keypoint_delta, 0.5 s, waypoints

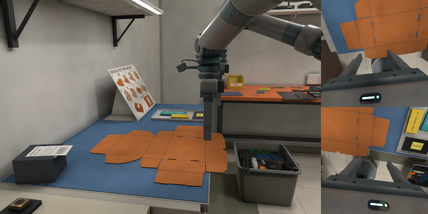R 246 236 1105, 0 100 -3, 18 3 98, 98. L 144 257 768, 1 100 3, 19 -3 98, 97. Base. Camera 374, 0 23 97, 100 2 0

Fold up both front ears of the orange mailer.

R464577425497499501497503492 L509566483501499501501500501 B500500500
